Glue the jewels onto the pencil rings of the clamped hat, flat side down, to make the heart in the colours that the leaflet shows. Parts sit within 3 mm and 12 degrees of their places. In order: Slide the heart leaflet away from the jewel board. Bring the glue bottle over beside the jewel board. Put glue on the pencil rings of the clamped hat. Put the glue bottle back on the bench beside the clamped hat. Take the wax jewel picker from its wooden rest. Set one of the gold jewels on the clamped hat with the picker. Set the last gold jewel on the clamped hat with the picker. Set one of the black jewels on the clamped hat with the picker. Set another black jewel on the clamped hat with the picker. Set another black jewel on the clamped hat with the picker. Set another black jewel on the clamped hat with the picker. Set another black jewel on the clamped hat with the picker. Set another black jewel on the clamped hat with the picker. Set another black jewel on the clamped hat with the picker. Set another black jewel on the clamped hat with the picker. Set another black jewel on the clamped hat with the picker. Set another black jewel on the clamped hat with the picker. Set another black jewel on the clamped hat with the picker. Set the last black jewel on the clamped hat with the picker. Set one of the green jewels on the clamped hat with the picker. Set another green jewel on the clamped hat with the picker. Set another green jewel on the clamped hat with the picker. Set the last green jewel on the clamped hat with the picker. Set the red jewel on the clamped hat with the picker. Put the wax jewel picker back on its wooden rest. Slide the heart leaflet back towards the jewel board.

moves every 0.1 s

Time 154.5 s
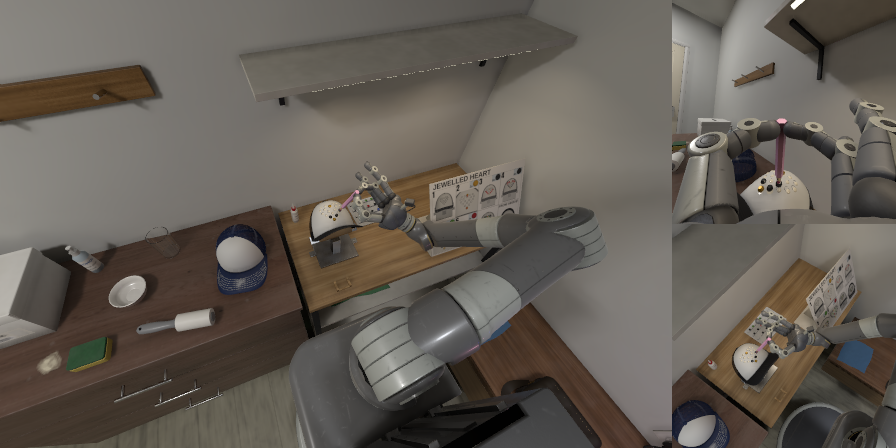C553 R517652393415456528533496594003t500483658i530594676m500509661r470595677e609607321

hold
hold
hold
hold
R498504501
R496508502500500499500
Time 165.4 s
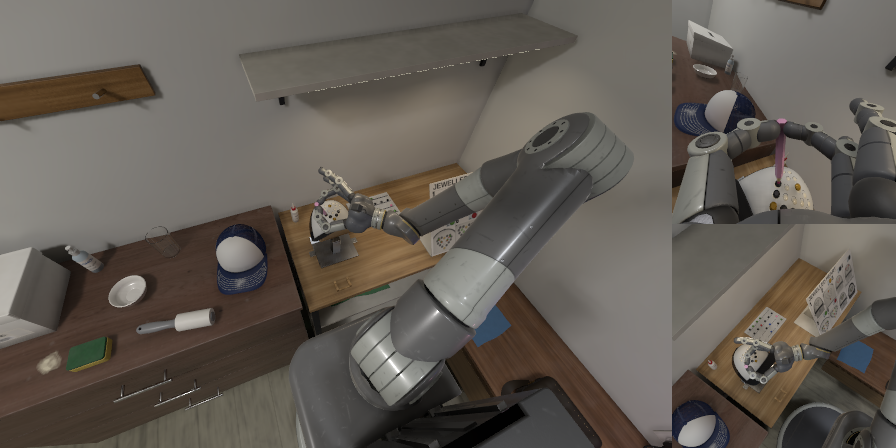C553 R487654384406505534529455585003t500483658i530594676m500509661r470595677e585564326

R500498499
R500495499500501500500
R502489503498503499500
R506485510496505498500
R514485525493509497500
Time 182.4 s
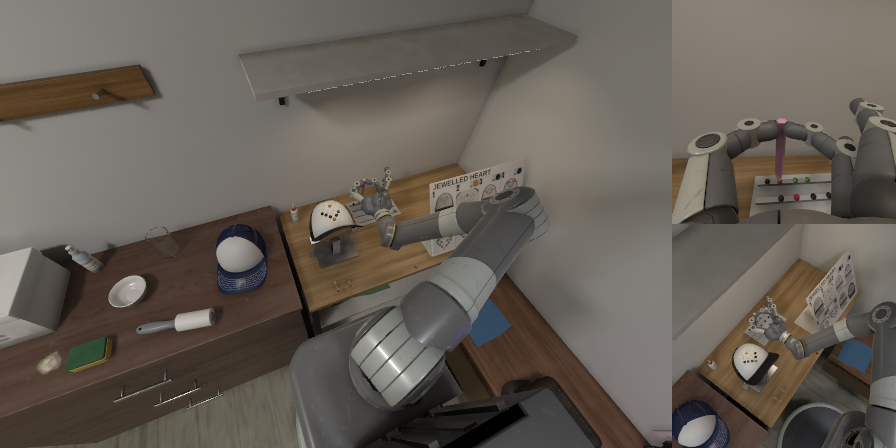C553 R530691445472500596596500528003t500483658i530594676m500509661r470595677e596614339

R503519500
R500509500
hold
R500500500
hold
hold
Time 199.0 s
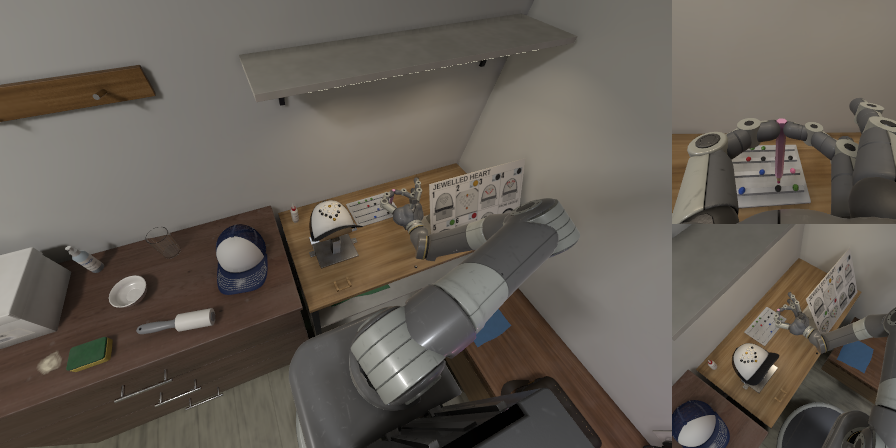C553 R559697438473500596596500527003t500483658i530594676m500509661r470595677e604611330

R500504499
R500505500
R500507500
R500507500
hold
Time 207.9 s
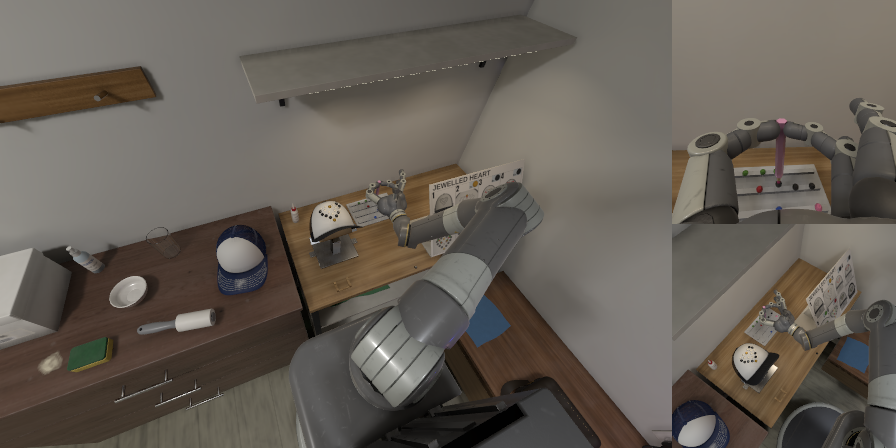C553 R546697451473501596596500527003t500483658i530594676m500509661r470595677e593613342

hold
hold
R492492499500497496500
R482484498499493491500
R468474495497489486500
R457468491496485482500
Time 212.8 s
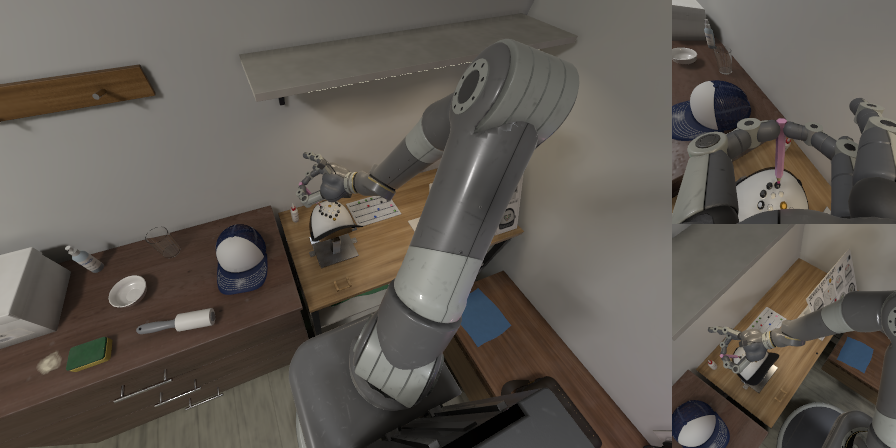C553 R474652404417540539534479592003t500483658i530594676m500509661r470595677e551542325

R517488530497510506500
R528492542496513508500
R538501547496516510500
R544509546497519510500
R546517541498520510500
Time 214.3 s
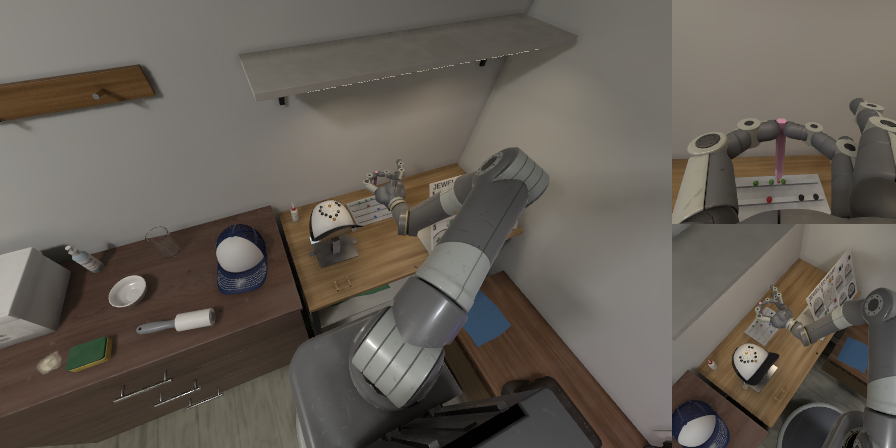C553 R544687452474506596597501526003t500483658i530594676m500509661r470595677e585596345

R527527504505508500500
R517519502503505500500
R509513502
R504507501
hold
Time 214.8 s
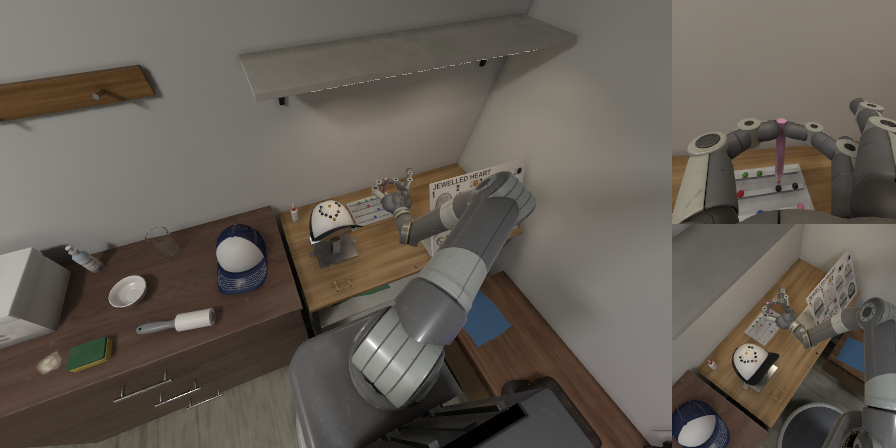C553 R553697454481501598598500519003t500483658i530594676m500509661r470595677e589609346

hold
hold
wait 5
R500503500
R500507501
R500509501
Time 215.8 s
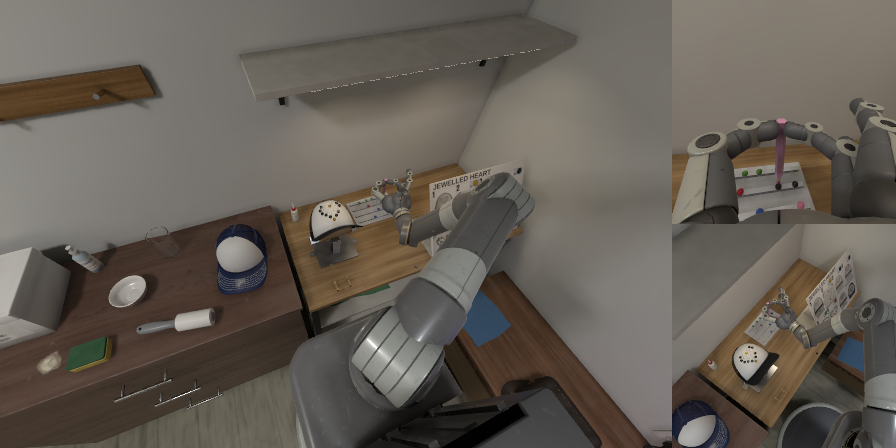C553 R554698454481501598598500519003t500483658i530594676m500509661r470595677e589610346

R500507500
R500504499
R500501500
R500498500
R500495500
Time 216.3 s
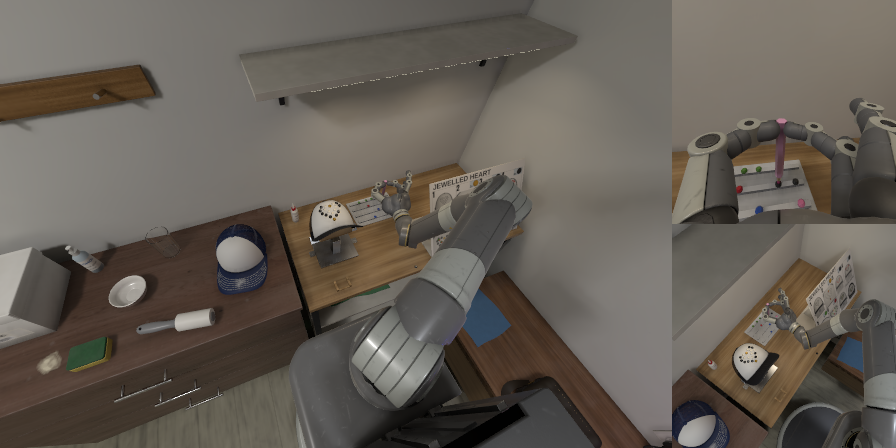C553 R554700454481501598598500519003t500483658i530594676m500509661r470595677e589612346

R500492500
R500492500
R500494500
R500496500
hold
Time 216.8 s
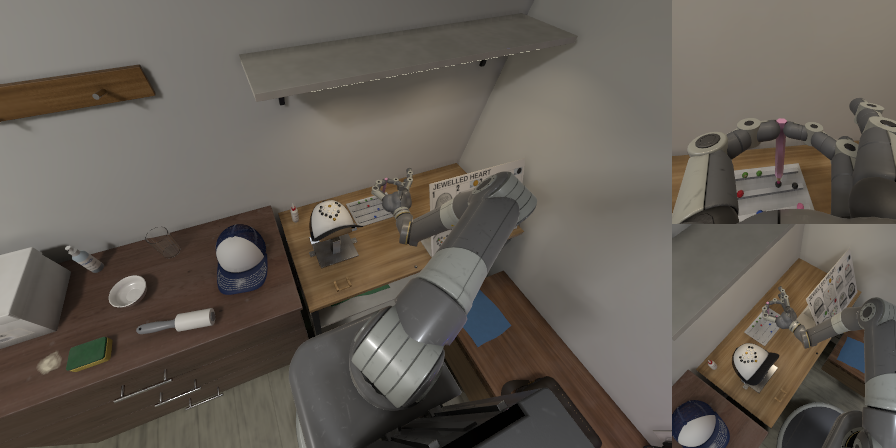C553 R554697454481501598598500519003t500483658i530594676m500509661r470595677e589609346

hold
hold
R497491497502499500500
R492480493503497501500
R484468486505493502500e504483493
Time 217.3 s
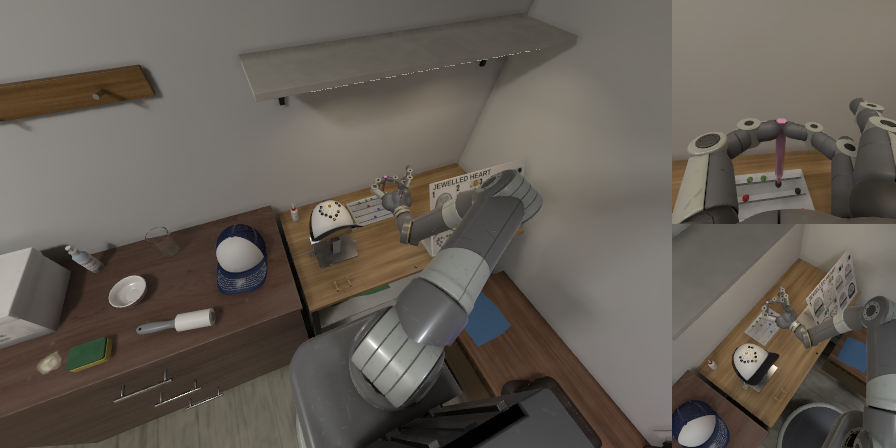C553 R551690452478498598598500522003t500483658i530594676m500509661r470595677e590606344

R476460480508489502500e504478491
R472458475509484502500
R471459472509479503500
R471461471506476503500
R471463472503473502500
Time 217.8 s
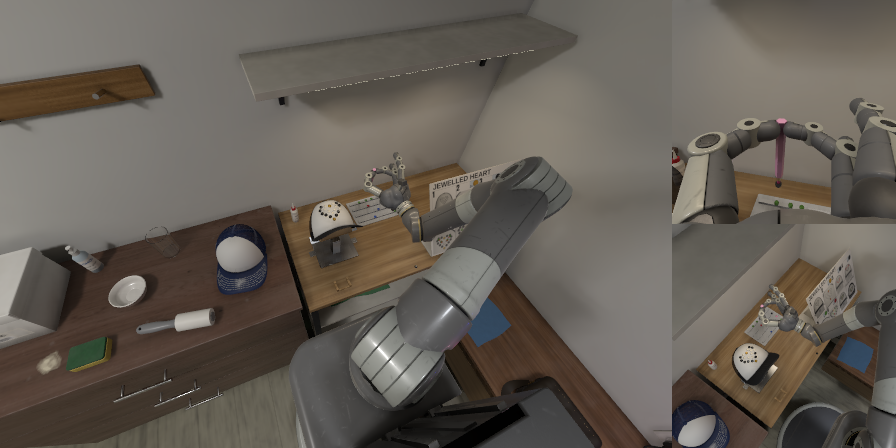C553 R535668437447484583584500554003t500483658i530594676m500509661r470595677e592593338

R471466474499471502500
R470469476496472502500e487471498
R468470476494473503500
R466472476492475503500
R465476475492478502500
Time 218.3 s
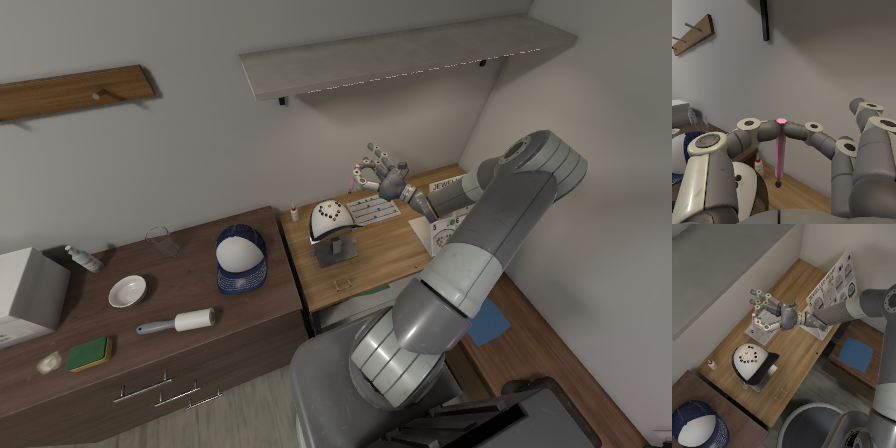C553 R517652423415487550549512586003t500483658i530594676m500509661r470595677e586578336

R465480475493482502500
R470487479494487502500
R478493483496491501500
R486498488498495501500
R492501493
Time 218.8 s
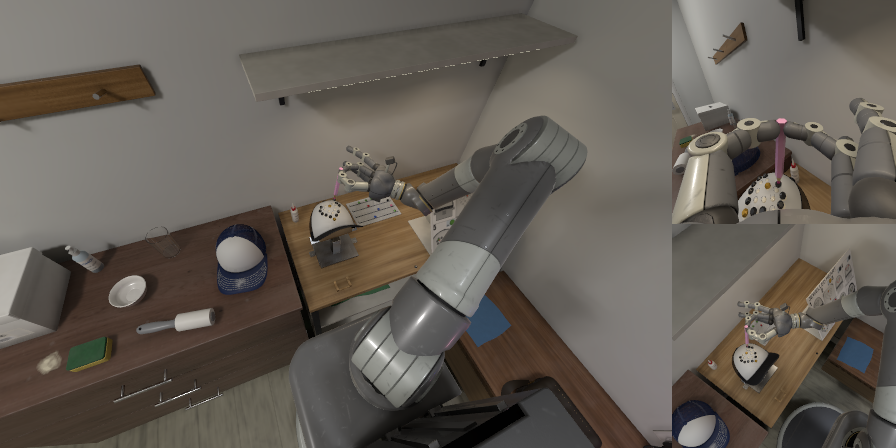C553 R504647413407489536533520592003t500483658i530594676m500509661r470595677e581572336

R496502496
hold
hold
R500500500
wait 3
R500505500
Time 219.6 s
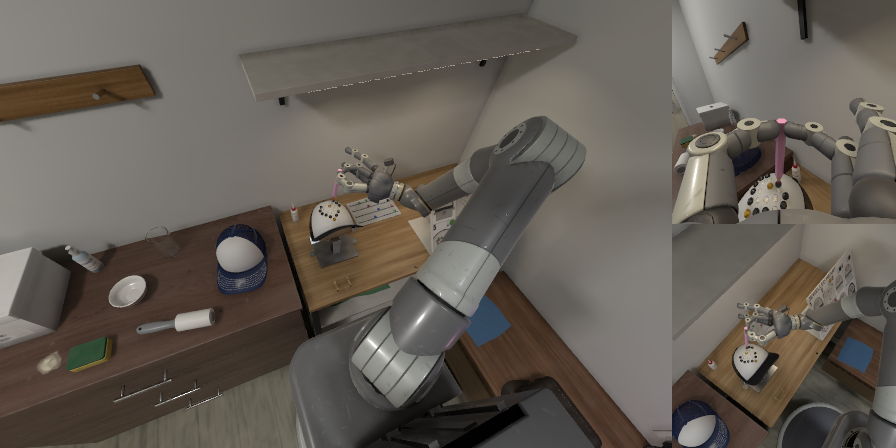C553 R504647412407488535533520592003t500483658i530594676m500509661r470595677e581572337

R500509499
R499508499
R499505499
hold
R500501500
hold
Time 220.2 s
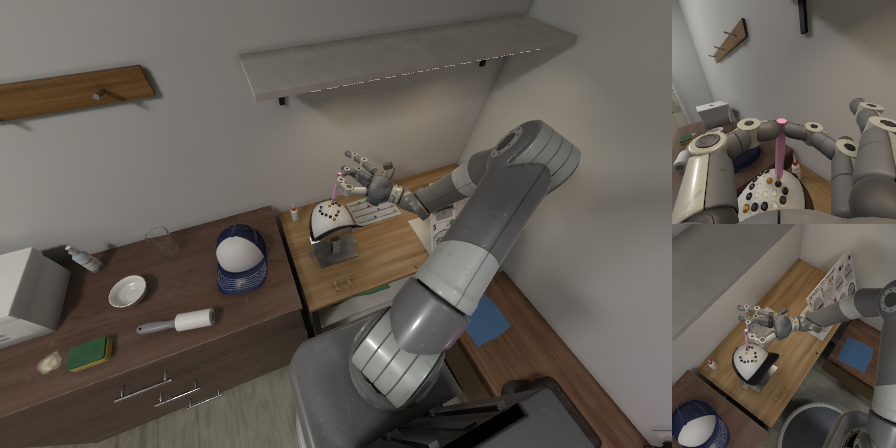C553 R504651412407488535533520592003t500483658i530594676m500509661r470595677e582574338

hold
R500499500
R500497500
R501495501
R501494501
R501495501
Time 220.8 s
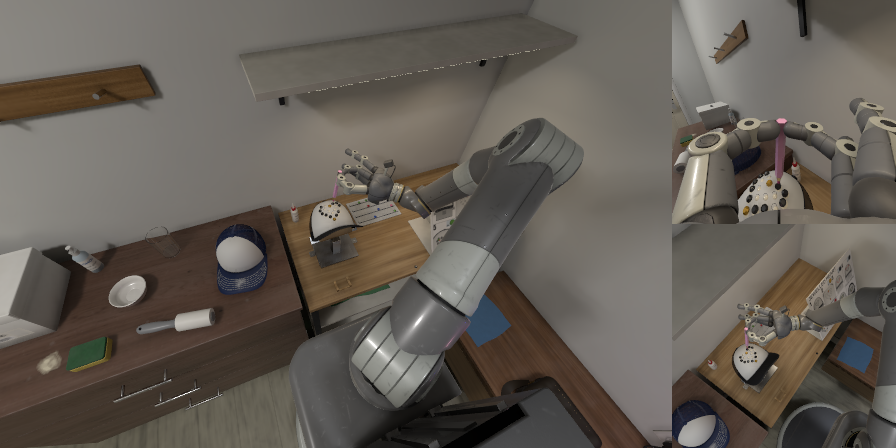C553 R504649412407489535533520592003t500483658i530594676m500509661r470595677e581573337

R500497500
hold
hold
hold
R508499497
R518499492501501499500
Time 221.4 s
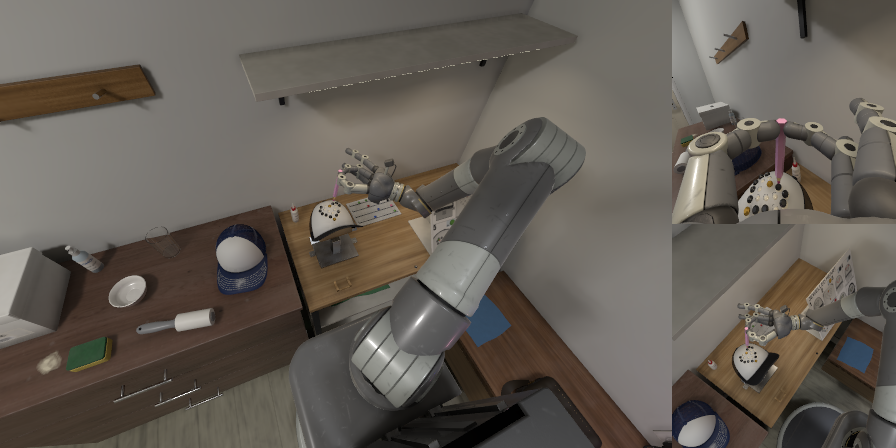C553 R505648412407488535533520592003t500483658i530594676m500509661r470595677e582572336

R532505484502504498500
R542512477503506497500
R547518473504507496500
R547521472505509496500
R545525470506510496500
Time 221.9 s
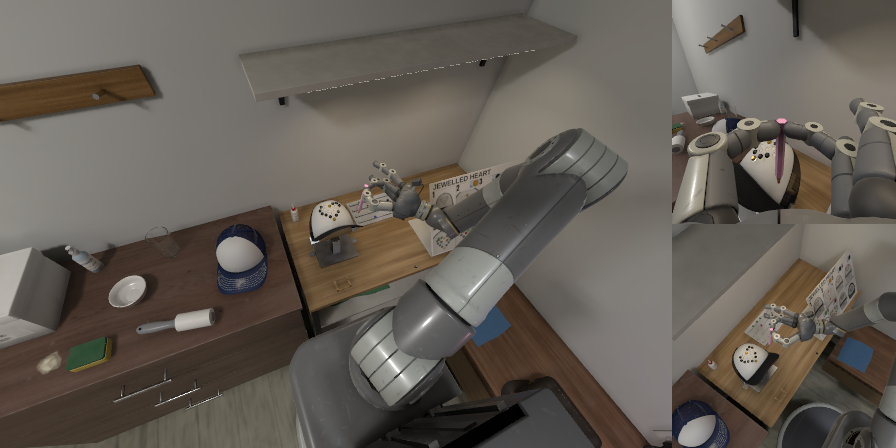C553 R527655400412492546545512589003t500483658i530594676m500509661r470595677e591572326

R543528469507512495500
R541530469506514495500
R540531470505516495500
R539533472505518496500e523523482
R537535473503519497500
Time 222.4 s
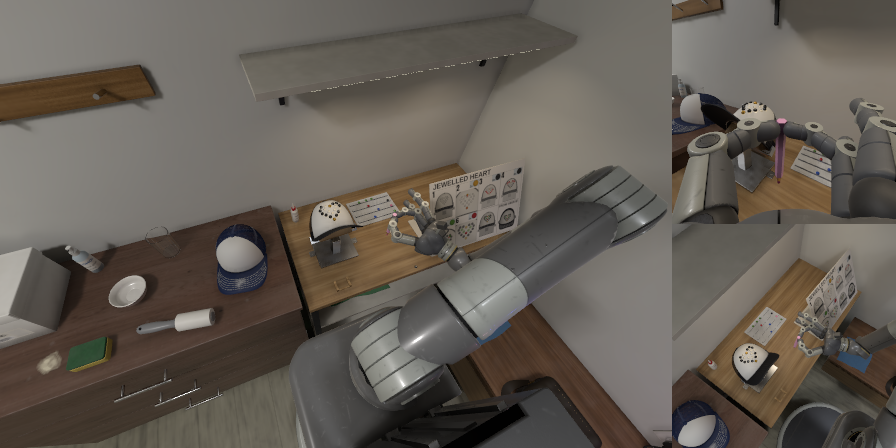C553 R551672384428493569569497572003t500483658i530594676m500509661r470595677e604581315

R537537476500520498500
R537537479499520499500
R537536481496519499500
R535534484494517500500
R528528488495512501500
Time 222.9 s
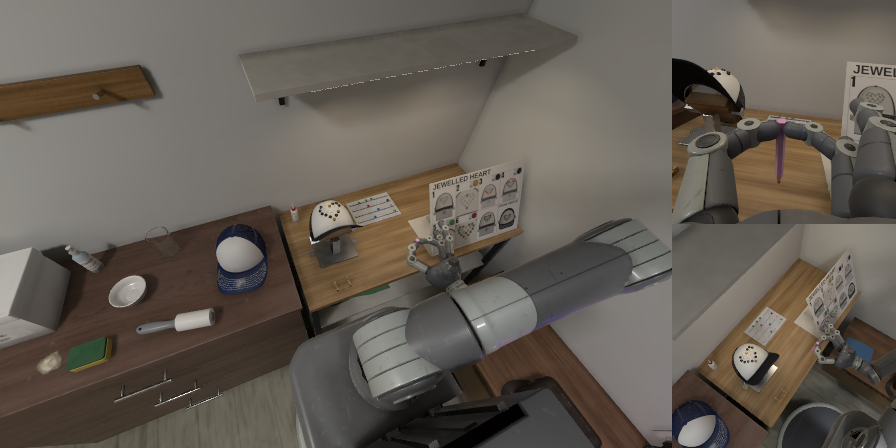C553 R572692373457497590590497543003t500483658i530594676m500509661r470595677e615596302

R520521492496508501500
R512514496497505500500
R506510498
R502506499499501500500
hold
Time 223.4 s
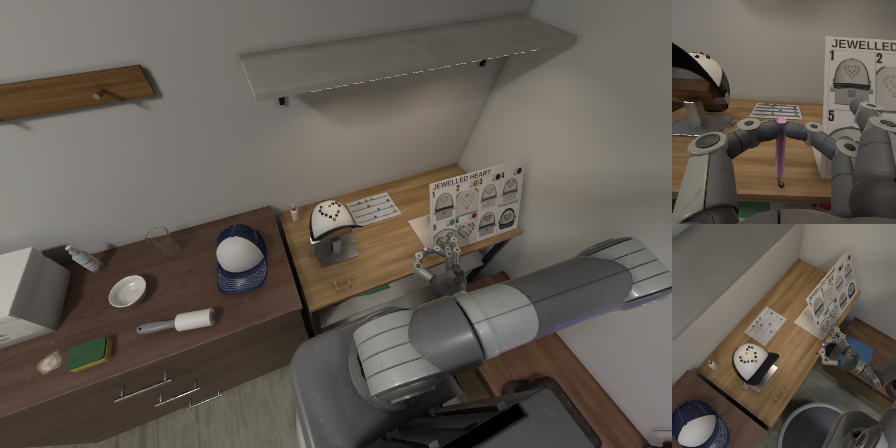C553 R578700370464501593593500536003t500483658i530594676m500509661r470595677e617602299

R500499500
R500499500
hold
hold
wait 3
R500500503
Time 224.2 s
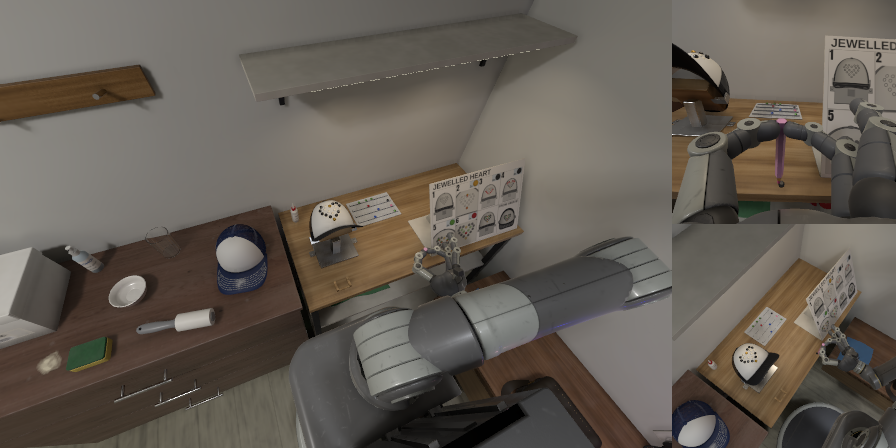C553 R578700371465501594594500535003t500483658i530594676m500509661r470595677e617601299

R501500505
R501500505
R501500504
R501500502
hold
hold
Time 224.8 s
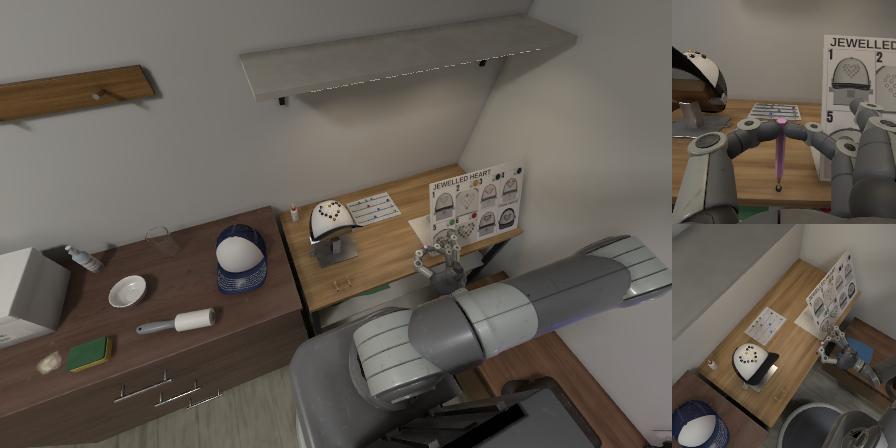C553 R579700373465501594594500535003t500483658i530594676m500509661r470595677e617602300

hold
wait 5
R500504501
R500508501
R500509500
R500507500
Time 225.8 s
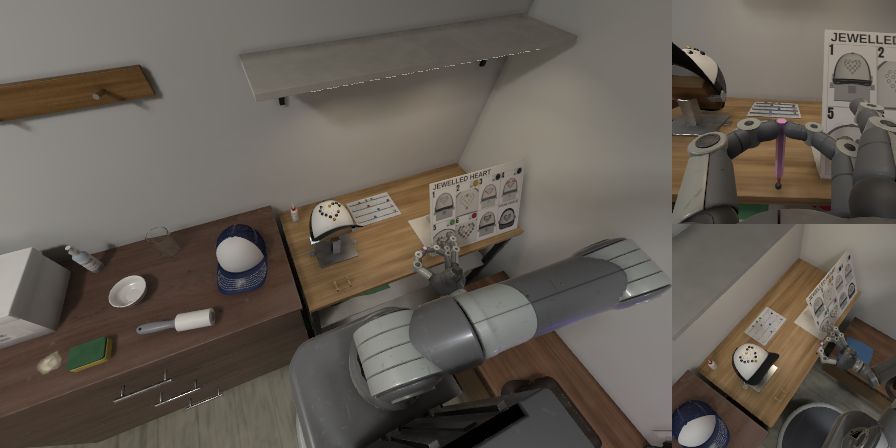C553 R579702373465501593593500535003t500483658i530594676m500509661r470595677e617604300

R500504500
R500501500
R500498500500500500500
R500495500
R500493500
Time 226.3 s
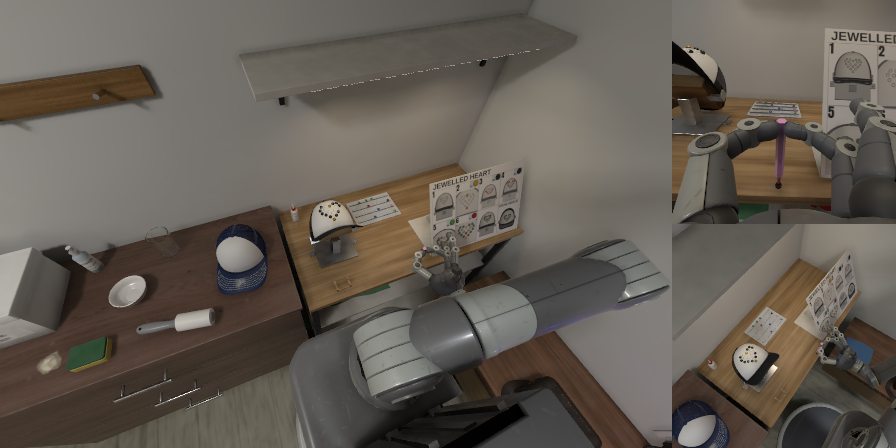C553 R579702373464500593593500536003t500483658i530594676m500509661r470595677e617604300

R500492499
R500494500
R500496500
R500498500
hold
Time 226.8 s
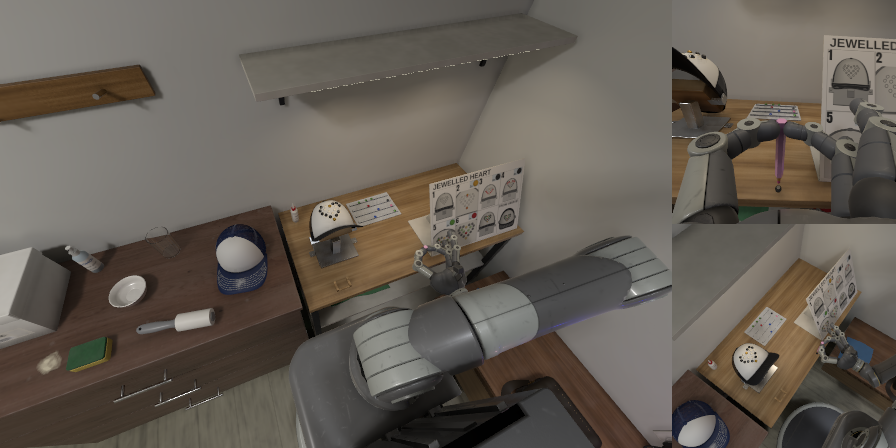C553 R579699373464500593593500536003t500483658i530594676m500509661r470595677e617602300

hold
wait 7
R500504500
R500509500
R500510500
R500507499
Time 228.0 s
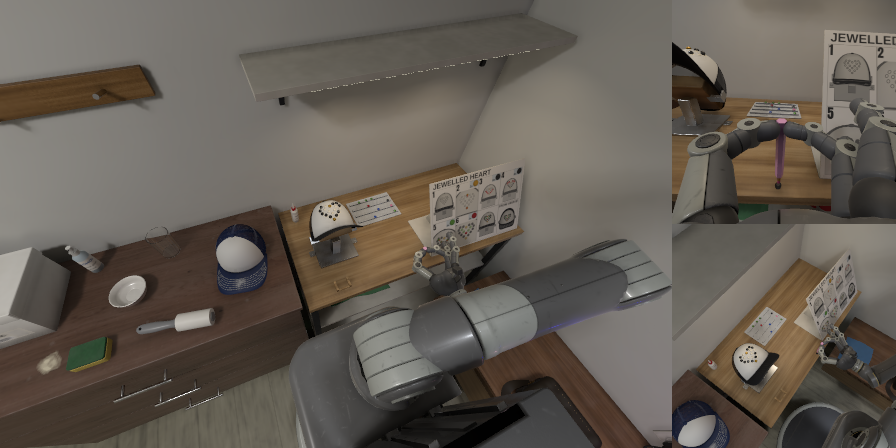C553 R579702373464500593593500536003t500483658i530594676m500509661r470595677e617605300

R500504499
R500501500
R500498500
R500495500
R500493500
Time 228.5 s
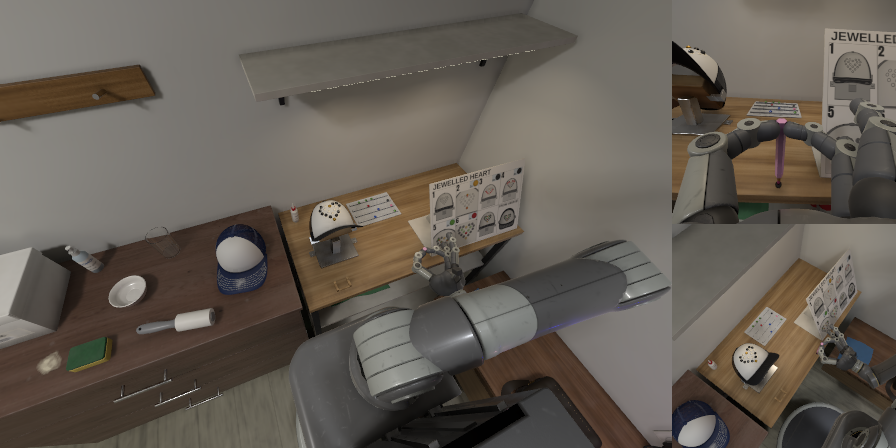C553 R579702373464500593593500536003t500483658i530594676m500509661r470595677e617604300

R500492500e498492502
R500494500e498494503
R500496500
hold
hold
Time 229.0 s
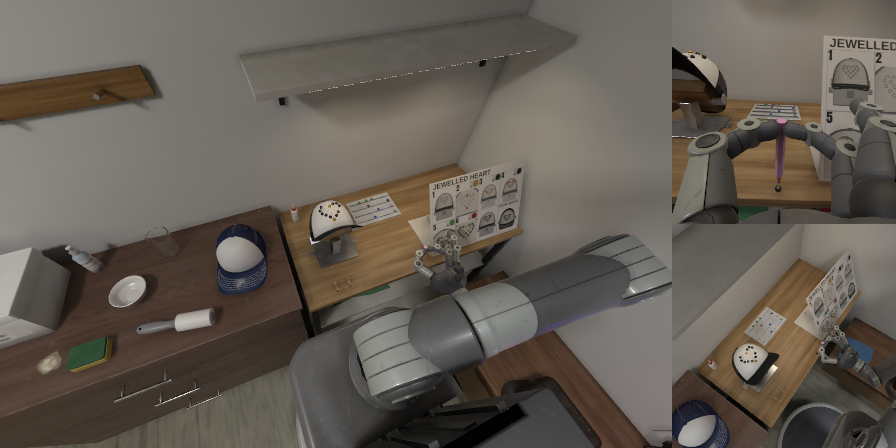C553 R579700373464501593593500536003t500483658i530594676m500509661r470595677e617602301

hold
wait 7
R500504500
R500509500
R500510500
R500507500
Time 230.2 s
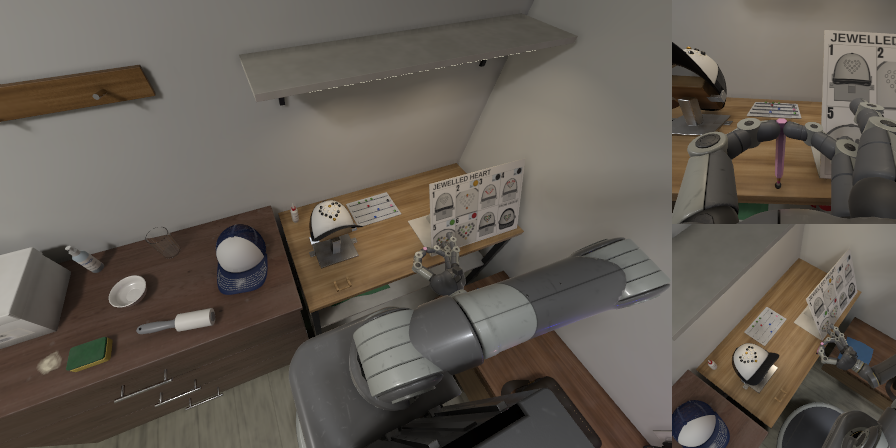C553 R579702373464500593593500536003t500483658i530594676m500509661r470595677e617605301

R499504500
hold
hold
hold
hold
R501498500
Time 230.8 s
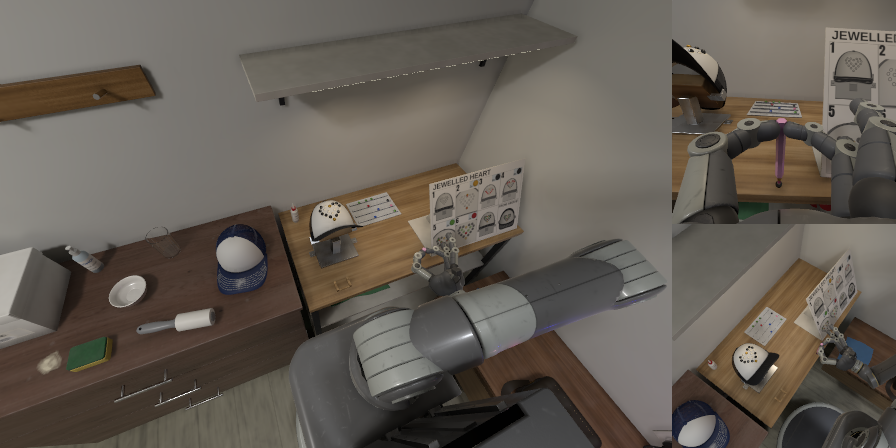C553 R579703373464500593593500536003t500483658i530594676m500509661r470595677e617605301

R501495500
R500492500
R499492500
R500494500
R501496500
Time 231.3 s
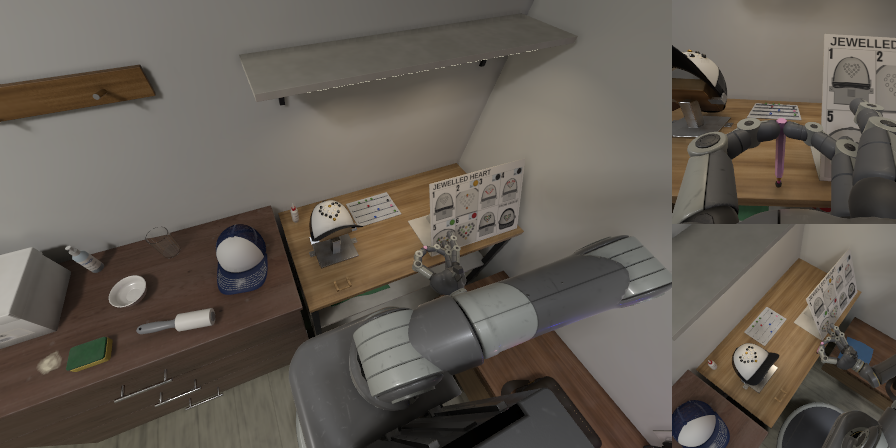C553 R579700373465501593593500535003t500483658i530594676m500509661r470595677e617602300

hold
hold
hold
R495493501501499500500
R490484501503498501500
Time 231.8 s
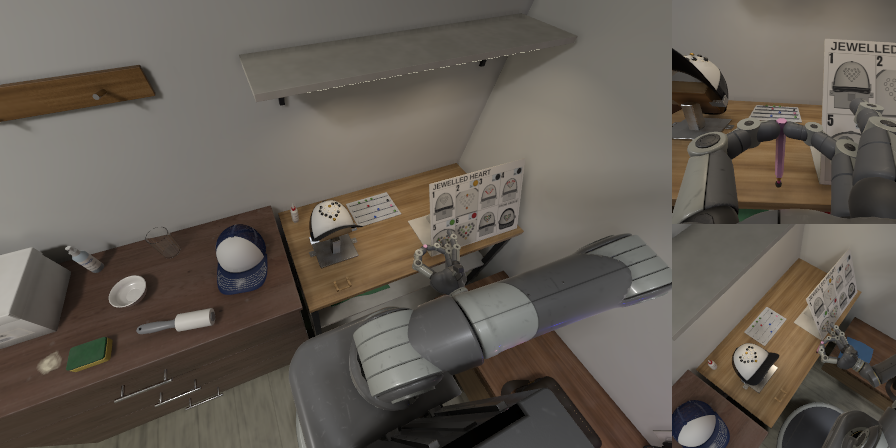C553 R578697373464499593593500536003t500483658i530594676m500509661r470595677e617601300

R480475503506495502500
R471468506509491504500
R467465509511486506500
R467466512512482508500
R469468516510479510500
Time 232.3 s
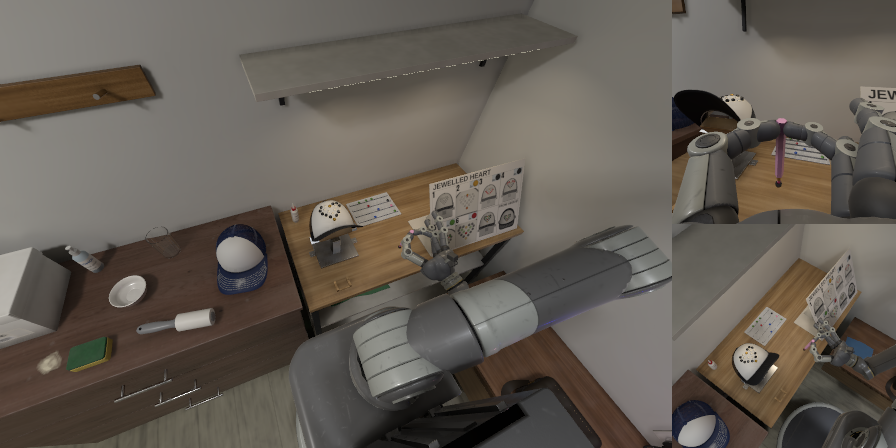C553 R561679377444479580582501557003t500483658i530594676m500509661r470595677e615598303

R469469521508476512500
R468470526505476512500
R467472529502478511500e489505528
R464473529500481510500
R460473529499483509500
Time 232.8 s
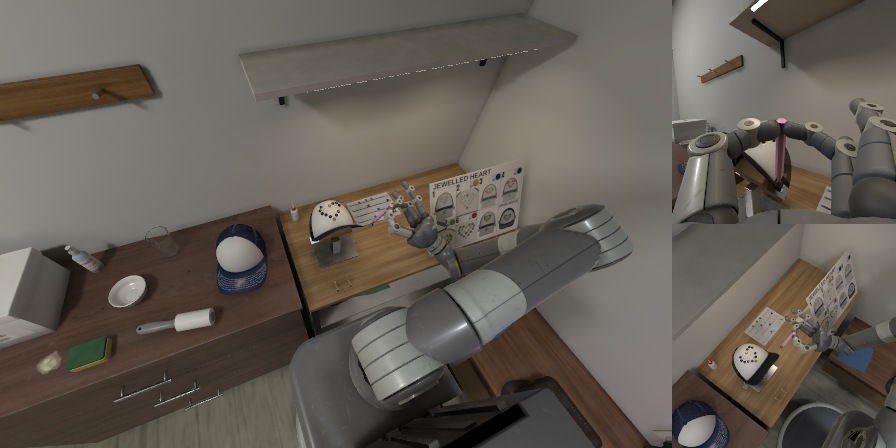C553 R542663391423461550550512586003t500483658i530594676m500509661r470595677e610600316

R458474528499486508500
R458477526499489506500
R465483521499492504500
R473488514499495503500
R481494508499498502500
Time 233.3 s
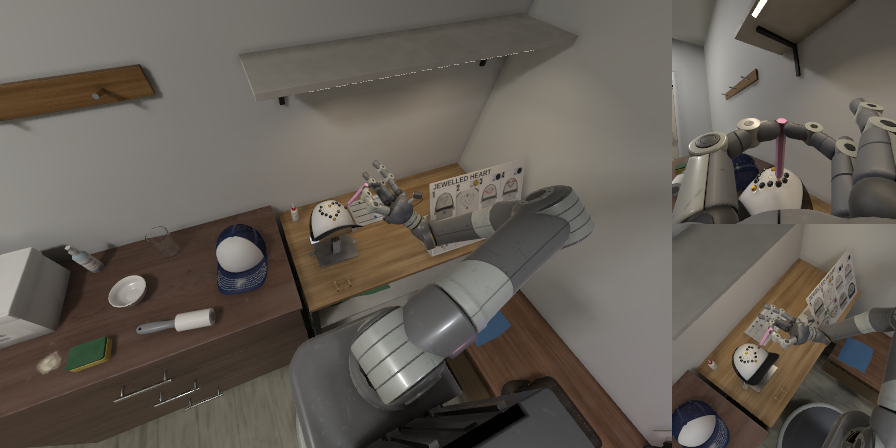C553 R523653402419454537533517593003t500483658i530594676m500509661r470595677e603601329

R487499505
R494500502500500500500
hold
R501500500
hold
hold
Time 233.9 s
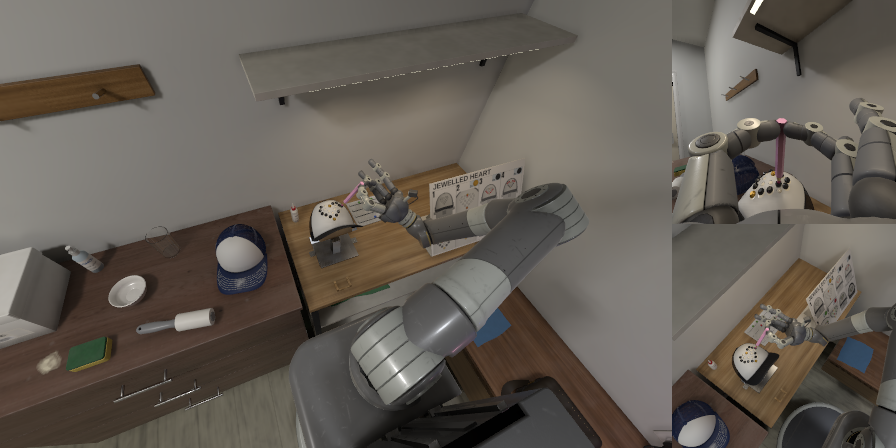C553 R521653403419454537532518593003t500483658i530594676m500509661r470595677e602602330

hold
hold
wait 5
R498505500
R496509500
R497508500500500501500
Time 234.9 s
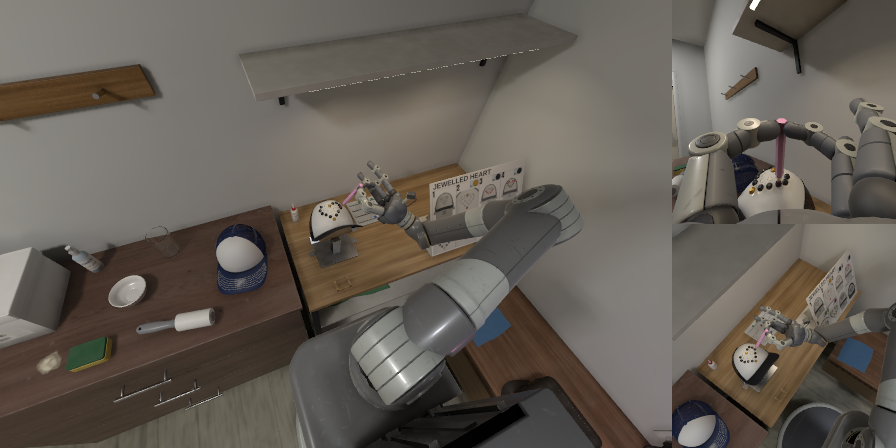C553 R520655403419454537532518593003t500483658i530594676m500509661r470595677e601604331

R498504500
hold
R499501500
hold
R498501500
R498501500
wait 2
R500500500
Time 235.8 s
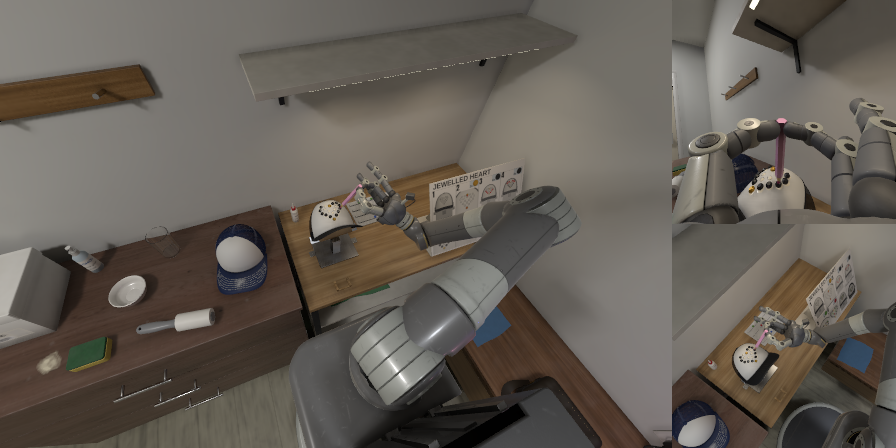C553 R519656404420453537532518593003t500483658i530594676m500509661r470595677e601605332

R501498500
R502496500
R502495499
R502496500
R501497500
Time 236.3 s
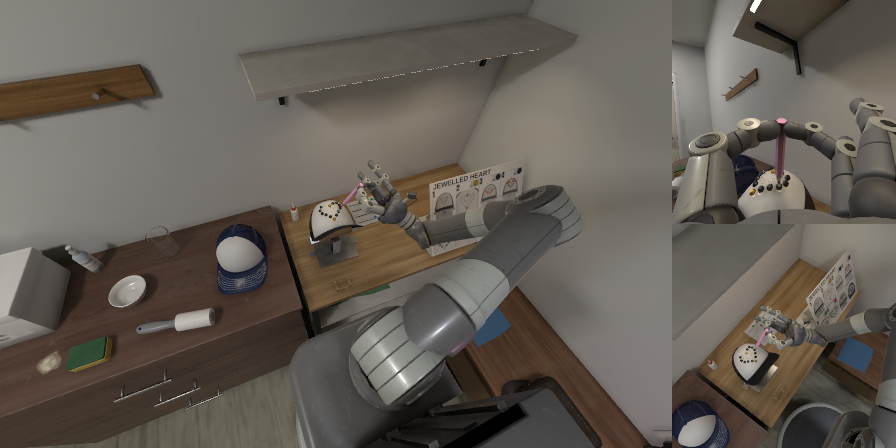C553 R520654403420453537532518593003t500483658i530594676m500509661r470595677e602603331

R501499500
hold
hold
hold
R501497500
R503494501
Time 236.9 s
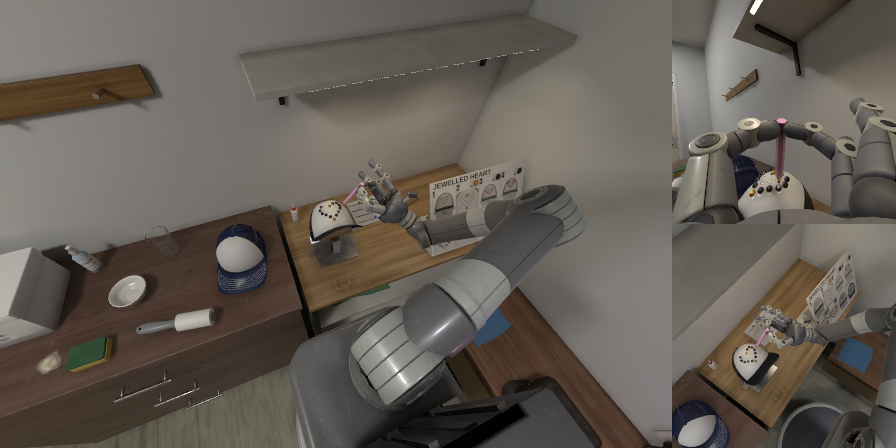C553 R521653403420453537532518593003t500483658i530594676m500509661r470595677e602603330

R508494504498502500500
R513496510496506501500
R521502520493511501500
R528510530491516500500
R531519535489520497500
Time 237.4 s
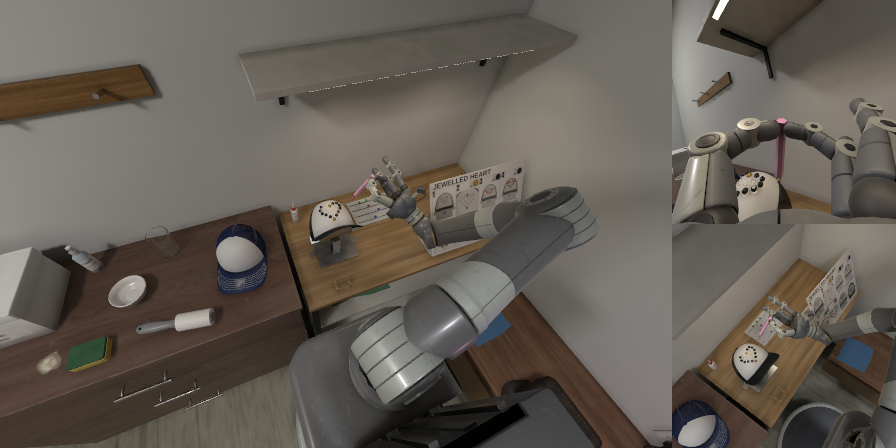C553 R532655415429459557549528582003t500483658i530594676m500509661r470595677e604601327

R530525536488523495500e497491501
R527528534488524492500
R523530533489524489500
R521531533490524486500
R519532533491523484500
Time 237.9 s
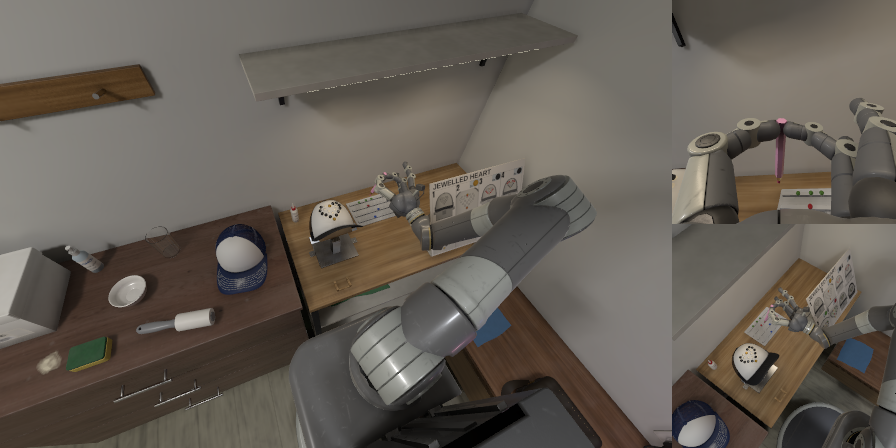C553 R547671434456483588584527547003t500483658i530594676m500509661r470595677e600597330

R518533533493522484500
R518534533494520484500
R519535533495517486500e483515524
R519534532497515488500e483518523
R516529526498512490500
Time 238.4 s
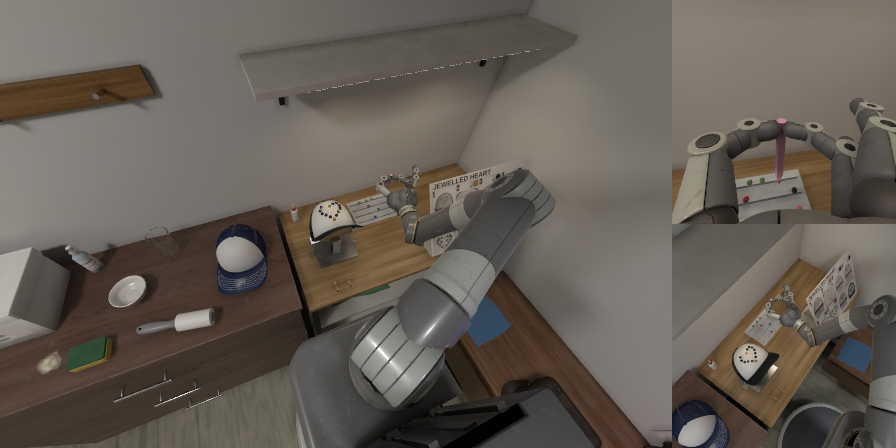C553 R558690452483498599598506517003t500483658i530594676m500509661r470595677e593603341

R512523519498509493500
R507516511498506496500
R503512506499503498500
R501506503
hold
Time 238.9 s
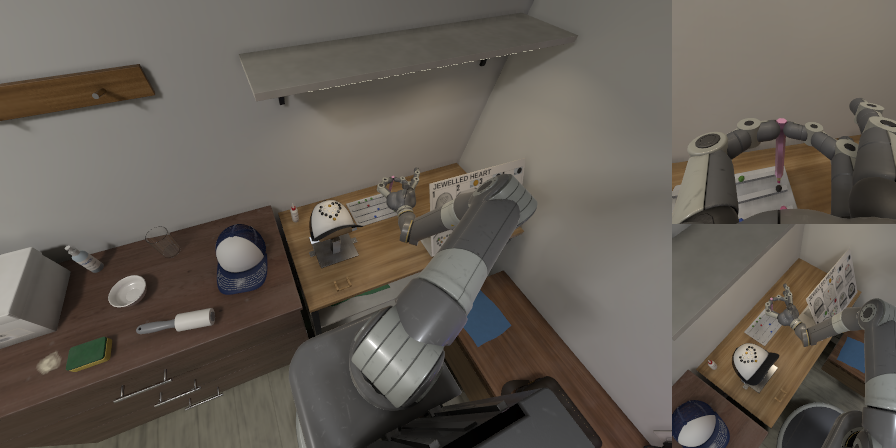C553 R561697456490500599599500510003t500483658i530594676m500509661r470595677e590610345

R500499500
hold
hold
hold
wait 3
R500505500
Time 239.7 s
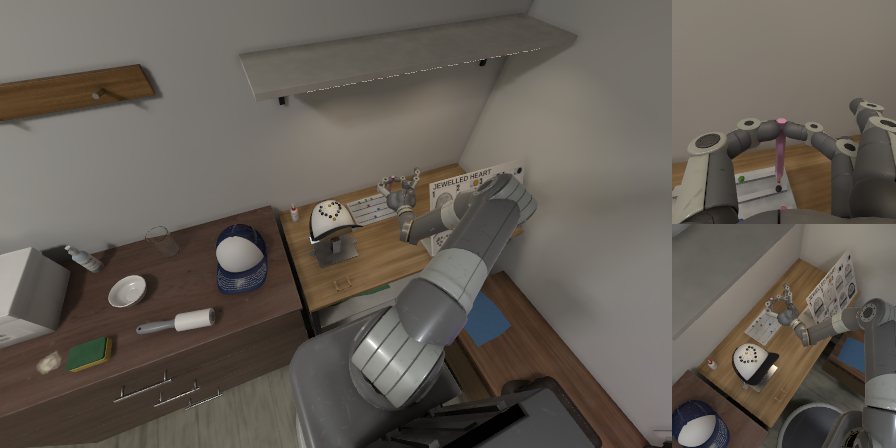C553 R561696457490500599599500510003t500483658i530594676m500509661r470595677e590610345

R500509499
R500509499
R500507500
hold
hold
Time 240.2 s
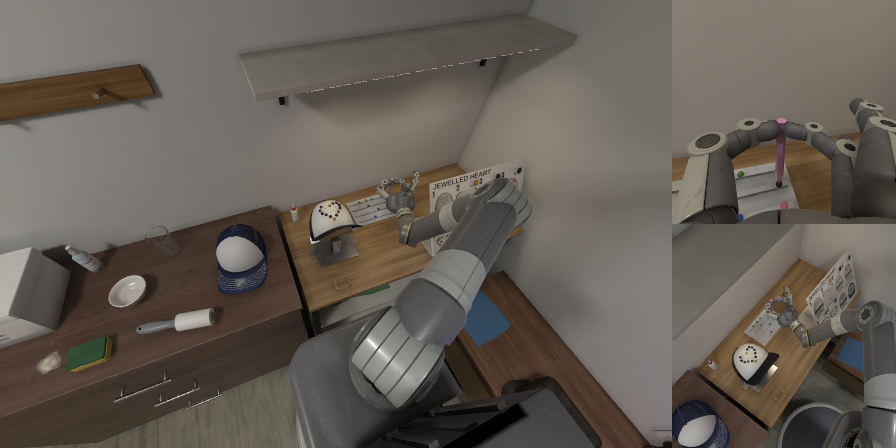C553 R561700457490500599599500510003t500483658i530594676m500509661r470595677e590613346

R500499500
R500496500
R500492500
R500491499
R500494500
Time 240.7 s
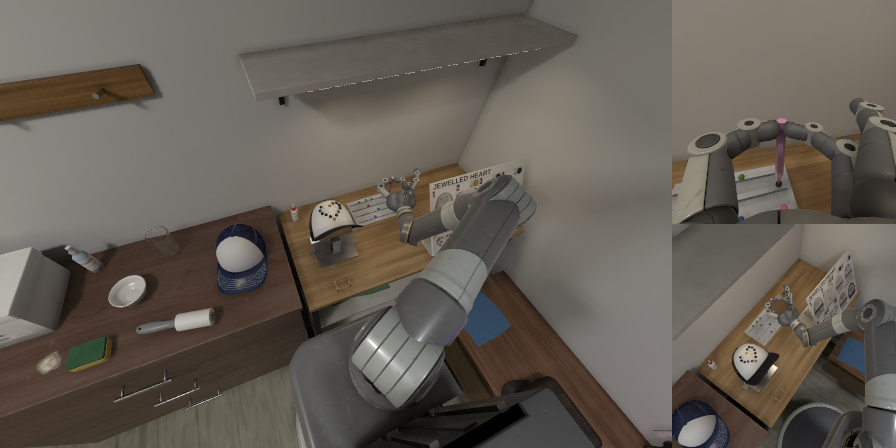C553 R561697456490501599599500510003t500483658i530594676m500509661r470595677e590610345

R500496500
R500498500
hold
hold
R495489498
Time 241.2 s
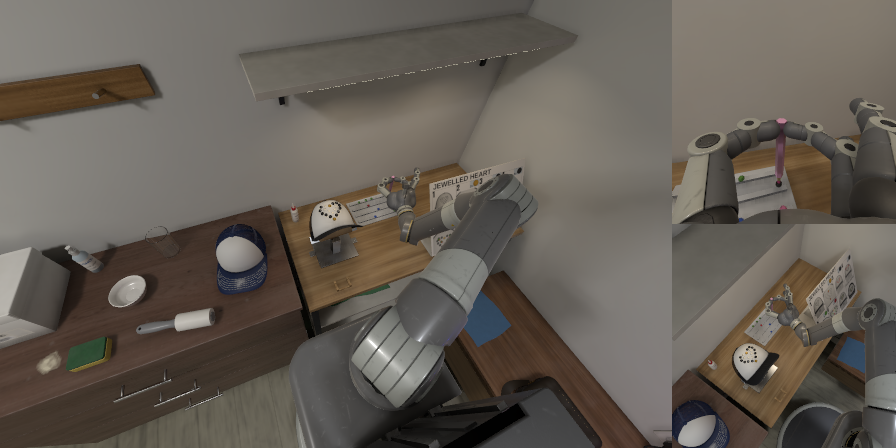C553 R561696456490501599599500510003t500483658i530594676m500509661r470595677e590610345

R489476494500498499500
R477466487501494497500
R466461481501490496500
R459460478501487496500e490457494
R455461477502484495500e487456494
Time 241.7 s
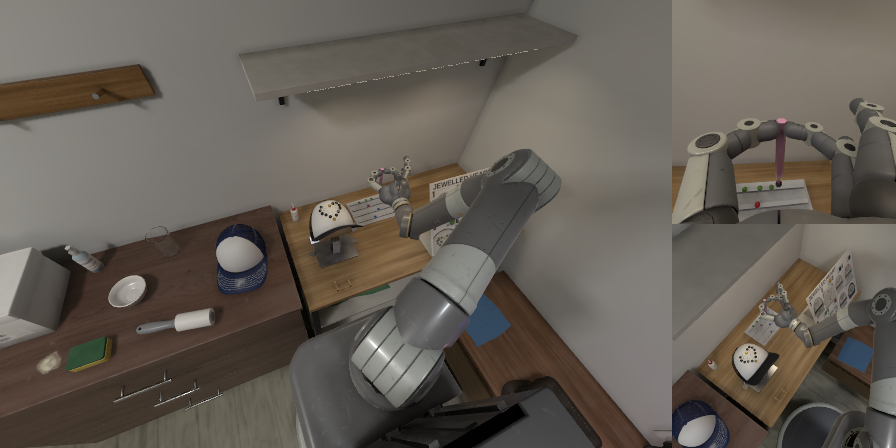C553 R544676447474500597596494526003t500483658i530594676m500509661r470595677e588591342

R454463476501481493500e484456493
R454465475500478492500e480455491
R453466474499476493500e476455490
R453467474497475493500
R453469473496474493500
